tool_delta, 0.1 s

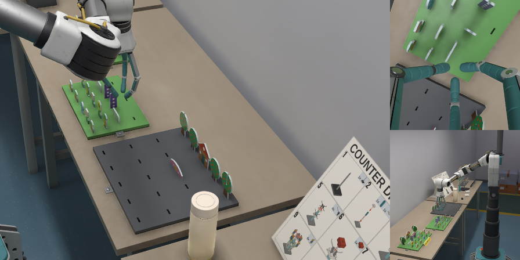R -150 1027 1518, 1 100 1, 91 -1 41, 19, tips 0 -16 200, 14 8 200, -13 8 199. Base. Camera 1124, 3 60 80, 100 -5 0

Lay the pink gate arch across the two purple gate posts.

R433517502501500500499t500500500i500500500
